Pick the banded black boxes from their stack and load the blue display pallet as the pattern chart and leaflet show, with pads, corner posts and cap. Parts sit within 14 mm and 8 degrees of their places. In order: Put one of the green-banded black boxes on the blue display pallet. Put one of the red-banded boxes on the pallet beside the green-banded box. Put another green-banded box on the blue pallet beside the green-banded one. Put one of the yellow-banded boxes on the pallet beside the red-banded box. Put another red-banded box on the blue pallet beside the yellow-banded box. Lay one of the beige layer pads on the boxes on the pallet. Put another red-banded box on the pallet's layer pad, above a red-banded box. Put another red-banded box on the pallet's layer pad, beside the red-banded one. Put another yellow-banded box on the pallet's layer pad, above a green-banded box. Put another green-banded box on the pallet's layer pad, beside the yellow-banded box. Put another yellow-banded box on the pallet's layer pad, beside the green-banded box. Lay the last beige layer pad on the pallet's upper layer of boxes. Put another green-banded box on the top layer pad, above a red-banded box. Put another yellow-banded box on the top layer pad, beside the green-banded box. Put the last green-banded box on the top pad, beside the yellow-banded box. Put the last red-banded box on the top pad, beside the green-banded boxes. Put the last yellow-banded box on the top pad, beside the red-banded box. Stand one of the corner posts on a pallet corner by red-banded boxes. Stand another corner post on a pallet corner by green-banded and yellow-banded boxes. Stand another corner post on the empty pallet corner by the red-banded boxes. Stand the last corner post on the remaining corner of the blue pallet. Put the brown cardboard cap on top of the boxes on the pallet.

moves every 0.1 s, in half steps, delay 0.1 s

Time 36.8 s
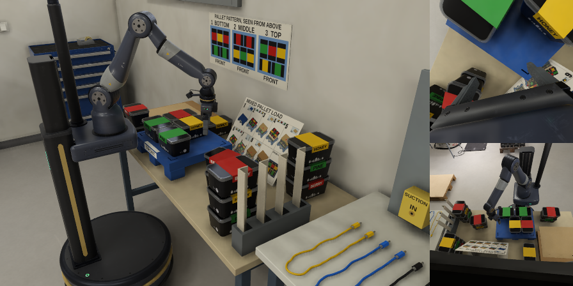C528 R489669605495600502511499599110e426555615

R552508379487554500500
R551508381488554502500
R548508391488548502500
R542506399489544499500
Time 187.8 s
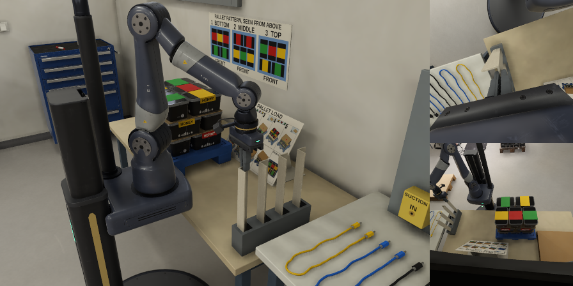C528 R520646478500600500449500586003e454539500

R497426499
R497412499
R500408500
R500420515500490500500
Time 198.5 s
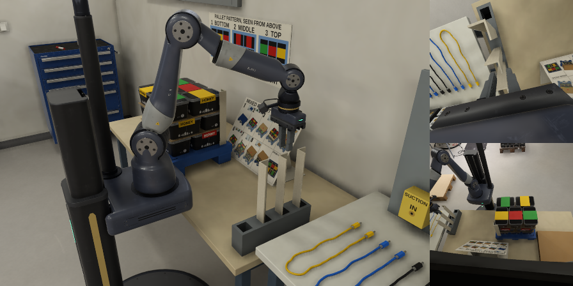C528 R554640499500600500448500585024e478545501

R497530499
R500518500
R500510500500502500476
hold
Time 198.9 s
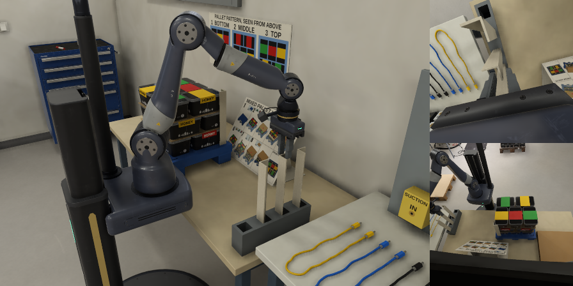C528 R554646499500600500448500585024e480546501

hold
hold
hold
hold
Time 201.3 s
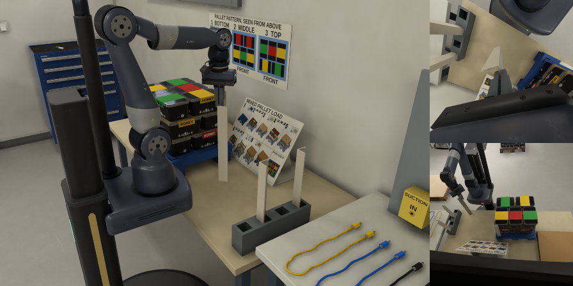C528 R499617539500600499403500523003e432540494

R402500575501456502500
R402498577503456501500
R402500575503458501500
R399500573501458502500
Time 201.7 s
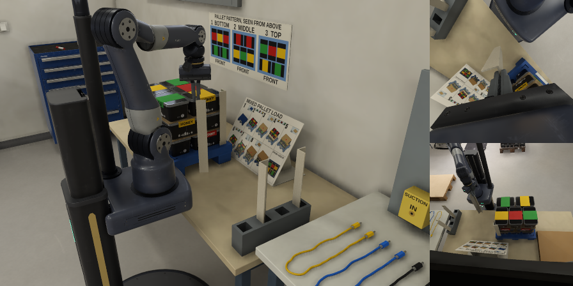C528 R481617553501600499400501495003e434541485

R401500571501458502500
R397500566501456502500
R395500558501456504500
R410502555501464504500
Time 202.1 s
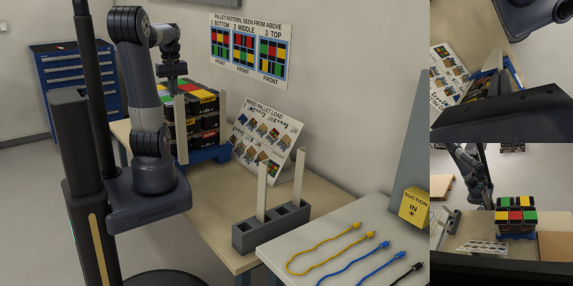C528 R456617569501600499408501460003e442540487

R431508559501474502500
R465512561501486502500
R493514557503494501500
R505514551
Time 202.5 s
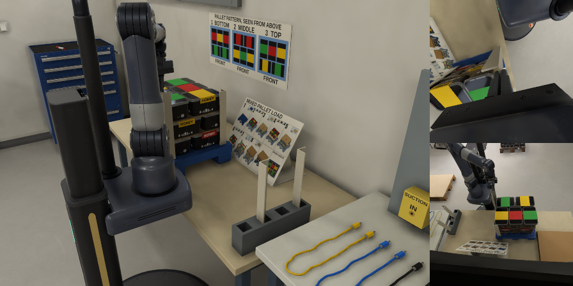C528 R444619582500600499416500445003e445539498

R507514542500500500500
R508512533
R508508525
R504504513
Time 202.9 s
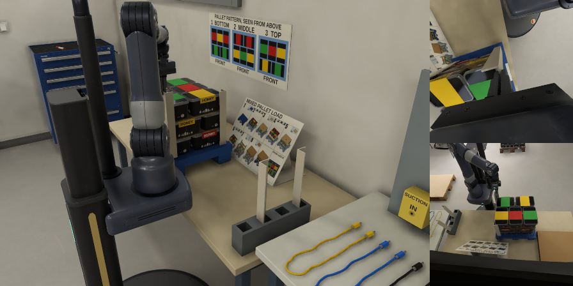C528 R445622590500600499417500445003e445539509

hold
hold
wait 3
R503498495
hold
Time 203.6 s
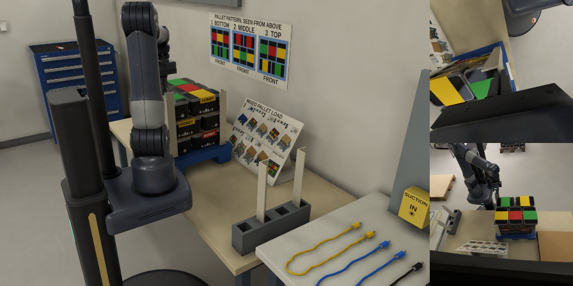C528 R445622592500600500416500445003e445539511

hold
hold
R500504500
R501508502
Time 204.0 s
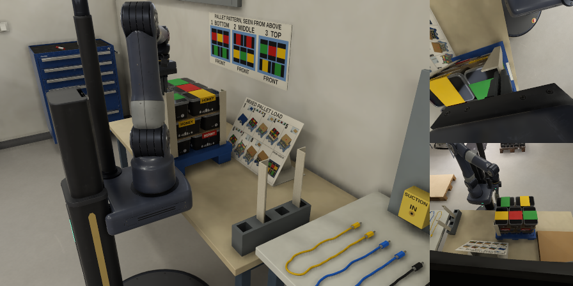C528 R446622591500600500416500445003e445539510

R500508500
R499508498
R501510497
R501512497
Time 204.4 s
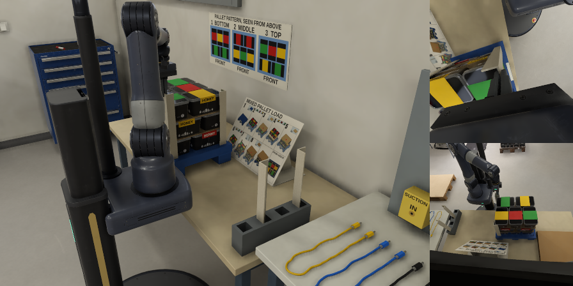C528 R445624592500600500417500445003e445539511

R501508497
hold
hold
R501508497
R501520497
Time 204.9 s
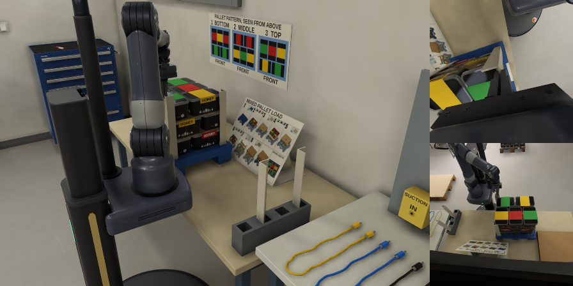C528 R445626592500600500417500445003e445539512

R502528499
R501528497
R501518497
R501510497
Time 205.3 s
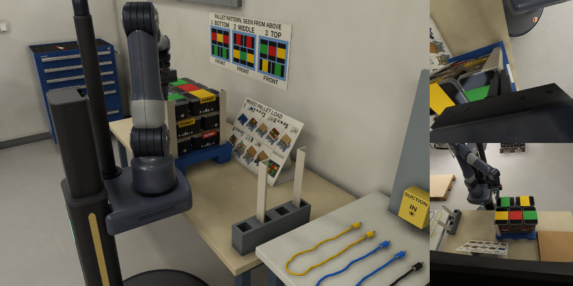C528 R446631592500600500417500445003e445540514

hold
hold
hold
R499498498500500500511
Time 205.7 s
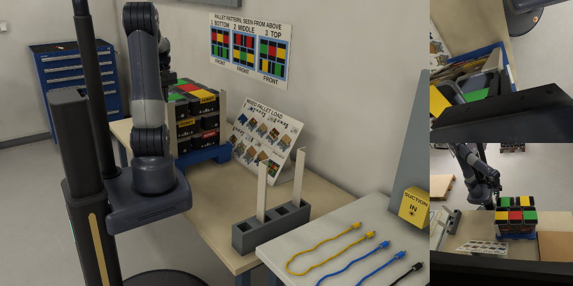C528 R446633592500600500417500445003e445540514

hold
R501498497
hold
R501498497
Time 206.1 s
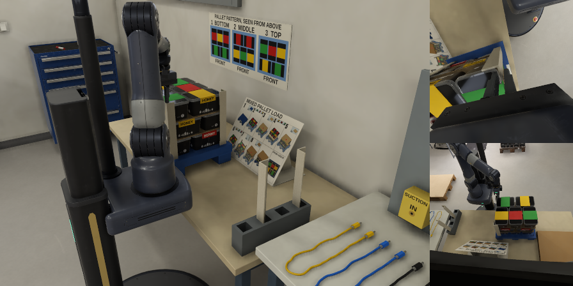C528 R445633592500600500417500445014e445540514

R501496497
R501486497500500500510
R501472497
R501458497
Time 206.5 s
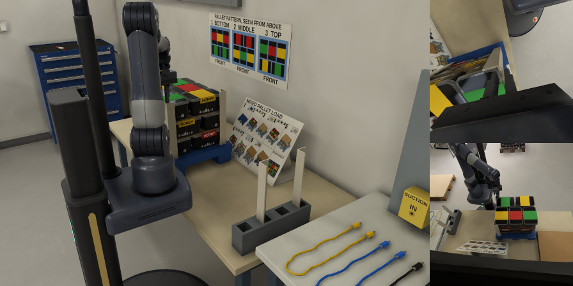C528 R446632591500600500417500445016e445540514

R503446497
R524450484500508500500
R557470461500522500500
R585490442500532500500
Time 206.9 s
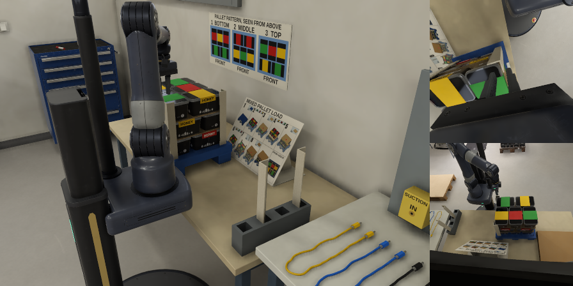C528 R448622590500600500415500447024e445539509

R600506431500536500500
R604514430500538500500
R608518429499538498500
R609518426499540498500
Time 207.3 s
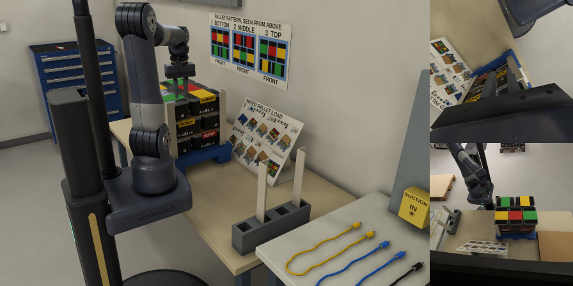C528 R465621579499600500406499467024e444539499

R607518427499540498500
R607518427497540499500
R608518429497538499500
R606518431499538498500
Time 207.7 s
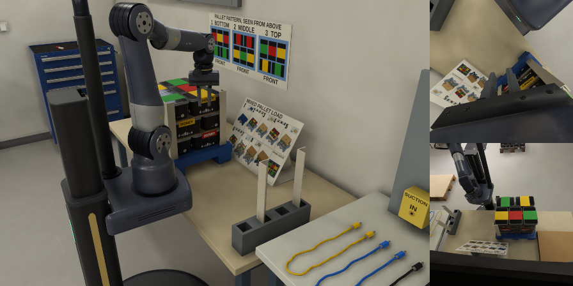C528 R488625564499600500400499496024e442539499

R608518429499538498500
R609518426497538499500
R611518426497540499500
R608518429499540496500
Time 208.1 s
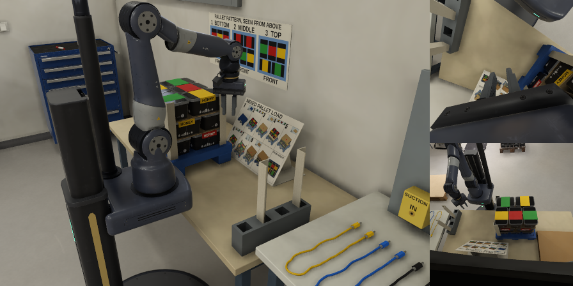C528 R511629549499600500403499525024e448539504

R606518429499538496500
R608518429497538499500
R608520429497540499500
R608520429499540498500
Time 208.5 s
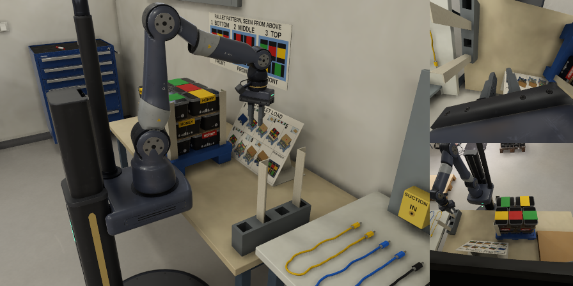C528 R536633532499600500416499555024e463541508

R608518429499540498500
R601516435499536498500
R588516441499532498500
R571514453499526498500
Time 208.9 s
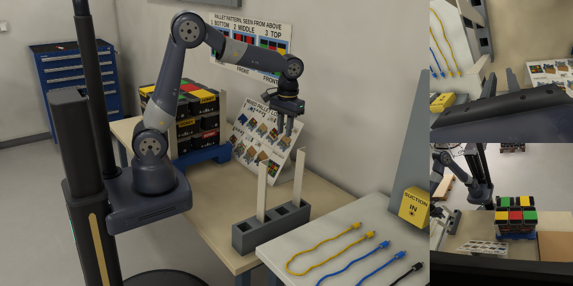C528 R559637517499600500436499576024e482546507

R550510466497518499500
R533506479497512499500
hold
R501500497
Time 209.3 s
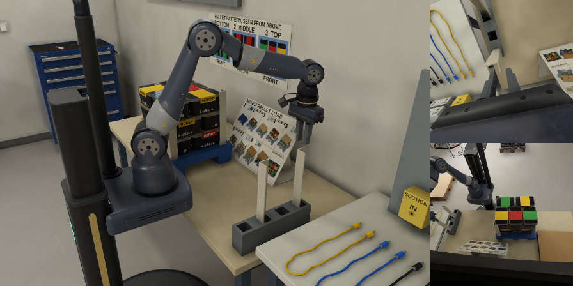C528 R571639509499600500448500585024e492552505

hold
hold
hold
hold
R497498503
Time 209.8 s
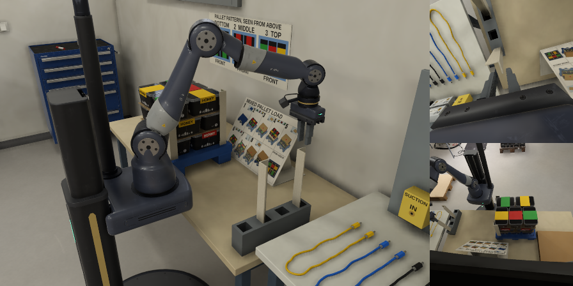C528 R571639509500600499448500585024e492552505

hold
R498500501
hold
hold
